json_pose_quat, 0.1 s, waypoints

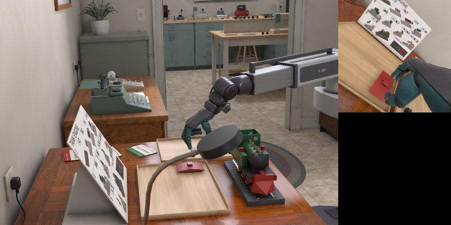R 778 209 104, -1 0 -100, 99 -13 -1, 42, tips 15 17 122, 24 75 123, 6 75 123, -9 31 78, -18 32 70. Base. Camera 1218 1713 659, -21 -94 -26, -97 23 -3
{"arm": {"position": [0.778, 0.209, 0.104], "rotation": [0.001, -0.751, -0.660, 0.004], "gripper": 0.042, "thumb": [0.015, 0.017, 0.122], "index": [0.024, 0.075, 0.123], "middle": [0.006, 0.075, 0.123], "ring": [-0.009, 0.031, 0.078], "little": [-0.018, 0.032, 0.070]}, "base": [0.000, 0.000, 0.000]}

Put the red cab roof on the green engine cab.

{"arm": {"position": [0.804, 0.202, 0.065], "rotation": [0.000, -0.751, -0.660, 0.000], "gripper": 0.037, "thumb": [0.015, 0.018, 0.122], "index": [0.024, 0.072, 0.123], "middle": [0.006, 0.073, 0.122], "ring": [-0.008, 0.031, 0.077]}}
